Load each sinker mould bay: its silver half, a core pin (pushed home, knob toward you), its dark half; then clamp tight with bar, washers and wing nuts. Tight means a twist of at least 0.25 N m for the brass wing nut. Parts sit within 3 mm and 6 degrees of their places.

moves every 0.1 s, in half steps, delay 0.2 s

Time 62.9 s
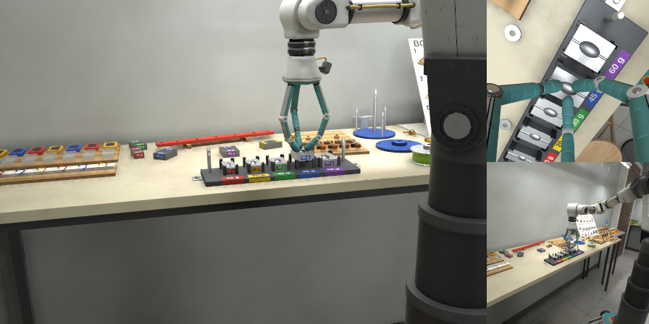C516 R528573534500600500518500402017t500485698i512506697m487508699e619495544

R502534497t500494502i508505503m495503502
Ri509505503m494503502
Ri510506504
Ri510506504
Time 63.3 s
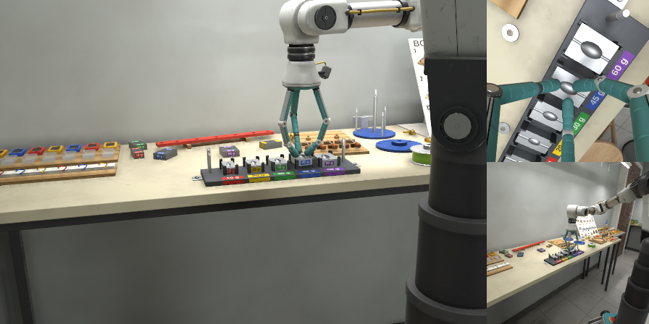C516 R528576534500600500518500402020t500482699i512507698m485509699e619496544

Rt500496502m494503502
R502512497i508505503
Ri508505503
R503508495t500501501i502501502m500500501
R503486495t500507497i492495497m509495497
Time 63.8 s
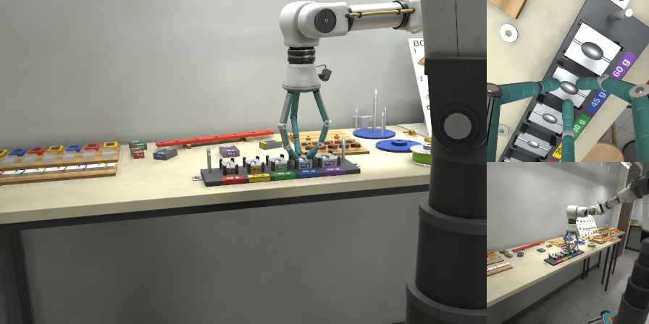C516 R528576534500600500518500402025t500482700i516510699m484510699e619497544

R504462498498506499500t500524491i471483487m529483487
R503452507500532500500t500537482i455474474m544474474
R502452518502562501500t500525488i468482482m531482482
R507470526500586500500t500490505i509506505m491506505
R507484533500598500500t500489505
